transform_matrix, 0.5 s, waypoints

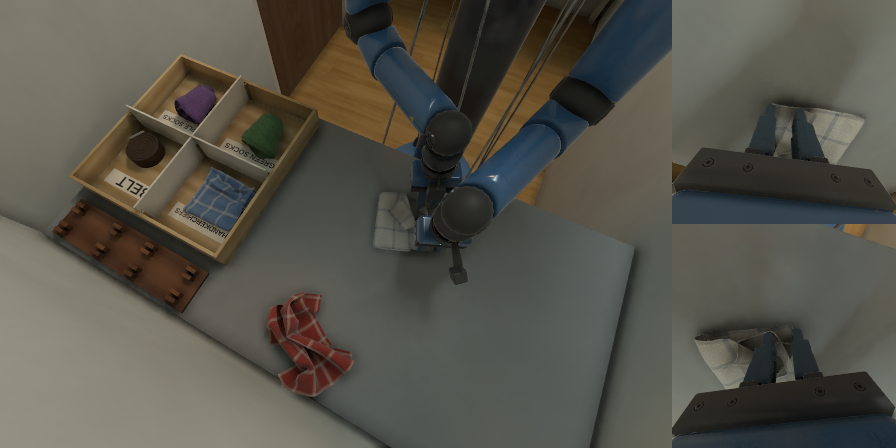R 283 55 29, 6 8 -99, -43 90 5, 24. L 377 101 30, -6 -8 -100, 44 -90 4, 24. Base. Camera 664 68 731, -30 -22 -93, -50 86 -4
right matrix: -0.902 -0.427 0.063 0.283 -0.422 0.903 0.079 0.055 -0.091 0.045 -0.995 0.029; gripper: 0.024
left matrix: 0.897 0.438 -0.059 0.377 0.434 -0.898 -0.076 0.101 -0.086 0.043 -0.995 0.030; gripper: 0.024
base: 0.000 0.000 0.000

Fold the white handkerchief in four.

right matrix: -0.901 -0.429 0.063 0.277 -0.424 0.903 0.071 0.069 -0.087 0.037 -0.996 0.032
left matrix: 0.896 0.438 -0.067 0.370 0.434 -0.898 -0.070 0.115 -0.091 0.033 -0.995 0.033
base: 0.000 -0.001 0.000
